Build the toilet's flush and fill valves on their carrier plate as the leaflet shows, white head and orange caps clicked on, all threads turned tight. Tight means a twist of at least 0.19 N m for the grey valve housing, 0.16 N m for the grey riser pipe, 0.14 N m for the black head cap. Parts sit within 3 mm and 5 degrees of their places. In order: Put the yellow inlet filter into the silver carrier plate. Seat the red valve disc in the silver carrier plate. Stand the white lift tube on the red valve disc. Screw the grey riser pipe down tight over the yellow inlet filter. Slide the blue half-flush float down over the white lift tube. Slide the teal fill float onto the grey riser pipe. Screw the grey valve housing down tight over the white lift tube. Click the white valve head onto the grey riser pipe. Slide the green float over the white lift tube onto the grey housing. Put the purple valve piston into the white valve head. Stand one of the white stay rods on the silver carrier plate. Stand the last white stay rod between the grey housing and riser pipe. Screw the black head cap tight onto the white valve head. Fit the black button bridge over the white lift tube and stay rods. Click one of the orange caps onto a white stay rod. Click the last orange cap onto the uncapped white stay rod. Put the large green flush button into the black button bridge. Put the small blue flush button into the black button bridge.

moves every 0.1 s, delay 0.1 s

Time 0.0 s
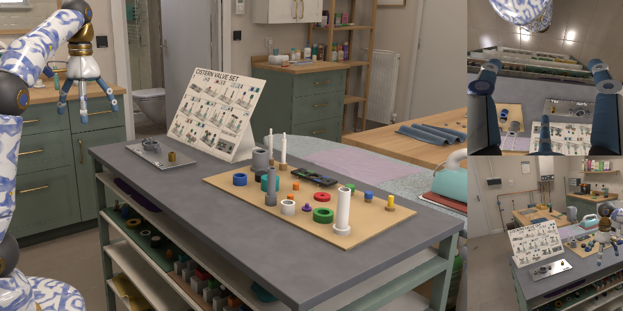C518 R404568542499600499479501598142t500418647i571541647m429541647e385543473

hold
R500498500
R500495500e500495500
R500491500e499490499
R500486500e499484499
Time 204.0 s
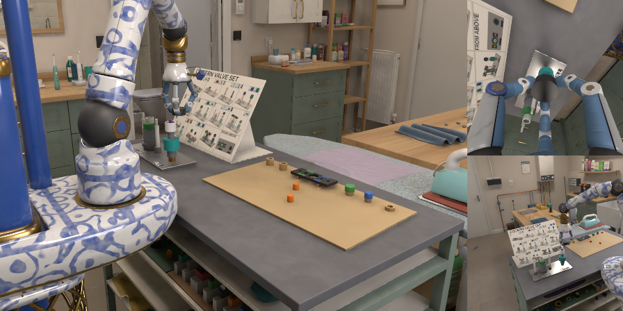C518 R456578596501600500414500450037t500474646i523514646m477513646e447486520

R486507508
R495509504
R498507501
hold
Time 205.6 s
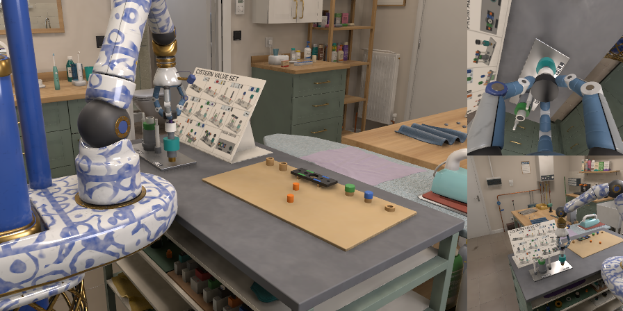C518 R450583600503600501416503446037t500473646i524513646m477513646e446487524

R500506499
R500506500
R500505500
R500505500
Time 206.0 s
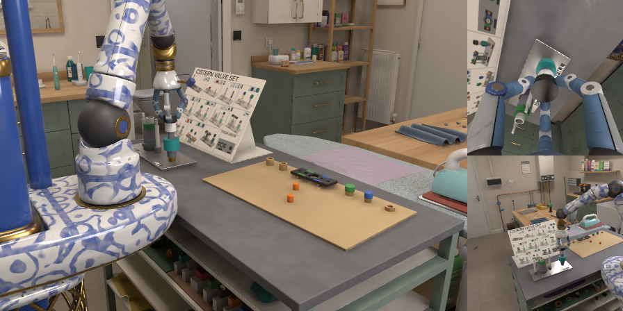C518 R450586600503600502416504446037t500473646i524513646m477513646e446487525

R500505500
R500506500
R500505500i480489490m518489491
R500499500
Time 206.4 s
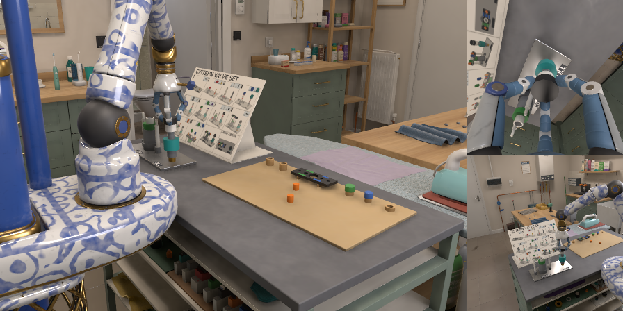C518 R450588599503600502416504446037t500473646i524513646m478513646e446488525

hold
hold
hold
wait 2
R500500500501513500500t500518492i477486487m521487489
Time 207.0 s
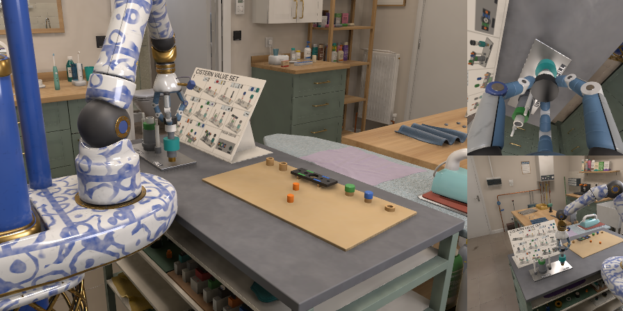C518 R450587599503600501416504446037t500473646i524513646m478513646e446488525

R500501500501527500500t500520491i474485485m523486487
R500501500500541500500m524485487
R500501501500549500500
R500501501500553500500
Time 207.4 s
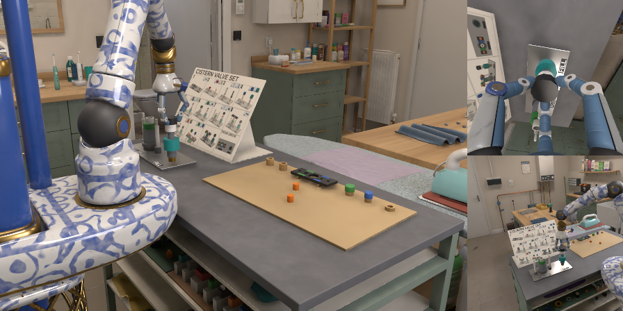C518 R450588599504600500401504487037t500474646i523513646m478513646e445488526

R500501500500553500500
R500501500500554500500
R500501500501554500500
R500501500501553500500
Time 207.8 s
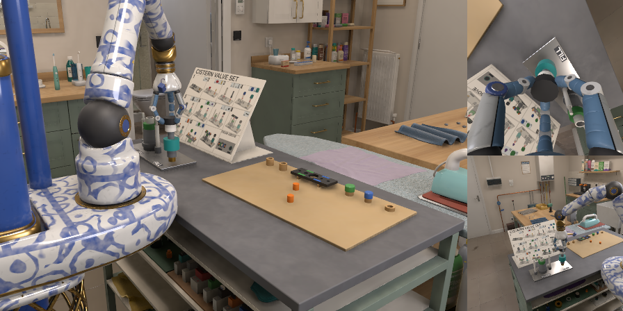C518 R450588600504600497421505561037t500474646i523513646m478513646e441488528

R500501500500553501500
R500501501500554501500
R500501500500554500500
R500501500500554500500
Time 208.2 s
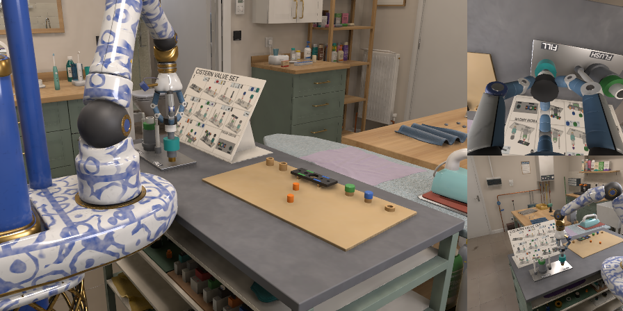C518 R451588600502600495486505599037t500474646i523513646m478513646e439489529

R500501500500553500500e490501502
R500501500501554500500
R500501500501554500500
R500501500500553501500
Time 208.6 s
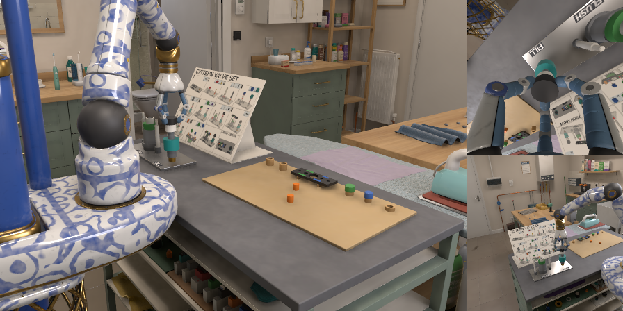C518 R451588600499600495560504580037t500474646i523513646m477513646e435489531

R500501500500553501500
R500501499500554500500
R499501499501554500500
R499501500501553500500
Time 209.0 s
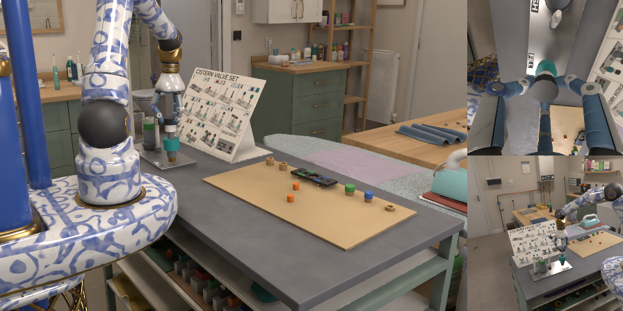C518 R451588599496600498600504504037t500474646i523513646m478513646e432489530

R499501500500553500500
R499501500500554500500
R499501500500554500500e486500499
R499501500500554500500
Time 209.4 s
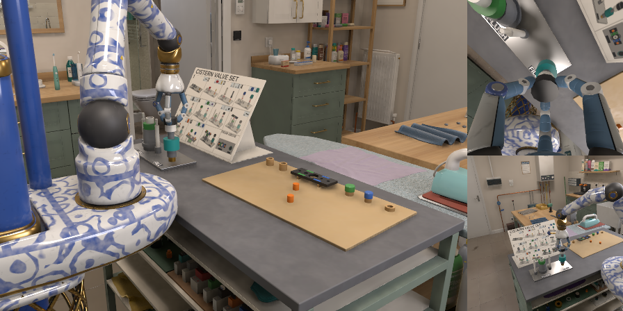C518 R451588599497600501580503440037t500474646i523514646m478513646e429489530

R499501500500553500500
R499501500500545500500
R499501500500534500500t500515494i480487490m519488491
R499501500500519500500t500505498i493496497m507496497
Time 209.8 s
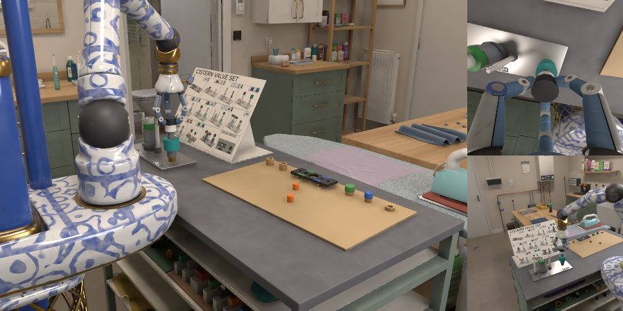C518 R451588599499600502523503403037t500474646i523513646m478513646e424489530

R499501500500505500500t500499500i500501500m499500500
Rt500499500i500501500m499500500
R500501500500495500500t500498500i500501500m498501500
R500501500500484500500t500498500i501501500m498501500
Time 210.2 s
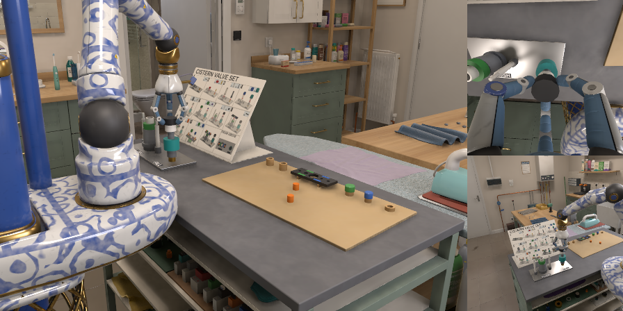C518 R450588599499600503513503401041t500472646i526515646m476515646e423489530

R500501500500472500500t500496500i503502500m496502500
R500500500500460499500
R500499500500451499500t500498500m498501500
R501499500500447500500t500499500m498501500
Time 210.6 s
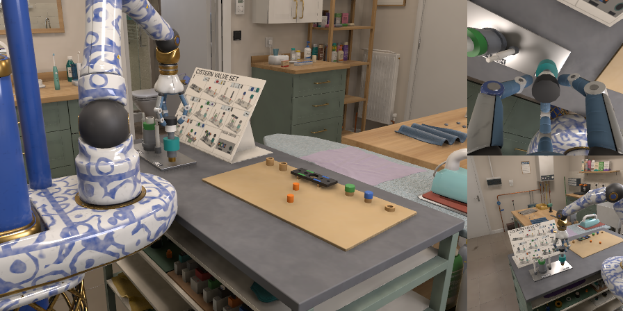C518 R450588599498600502556502417048t500468646i528517646m473516646e425489530

R501500500499446500500t500499500i501500500
R501500501500446499500
R500500501500446499500t500499500m499500500
R500499500500446500500
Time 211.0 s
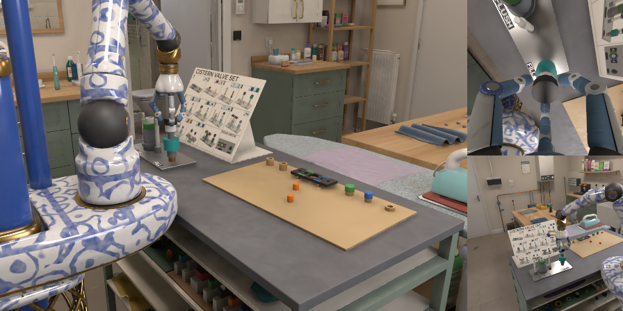C518 R451588600498600499598502481050t500467646i529517646m472517646e430489530

R500500500500446500500
R500500500500447500500
R500500500500446500500
R500499500500446500500
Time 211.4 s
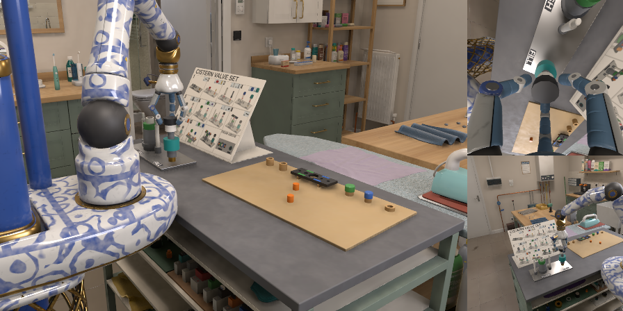C518 R451588599499600497583502556051t500467646i529517646m471517646e434489530

R500499500500446499500
R500500500501447500500
R500500500500447500500e504499498
R500500500500446500500
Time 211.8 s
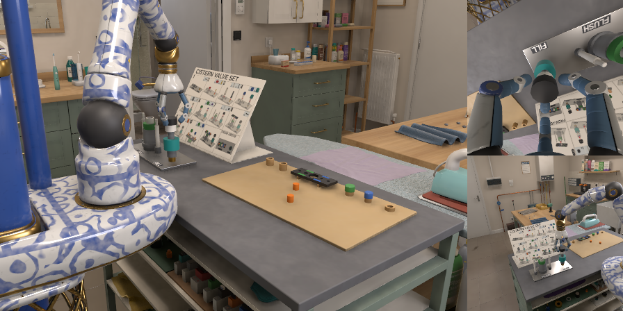C518 R451588600500600498519502598051t500467646i529517646m471517646e437489529

R499500500500446500500
R501500500500446500500
R501499499500446500500
R500500499500447500500
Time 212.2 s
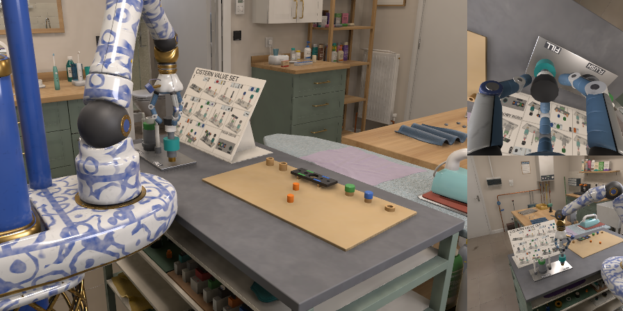C518 R451588600501600498444502583051t500467646i529517646m471517646e440488528

R500500500500448501500
R500500500500455501500
R500500500500465500500t500501500i498499500m502499500
R500500499500481500500t500504500i496498500m504498500
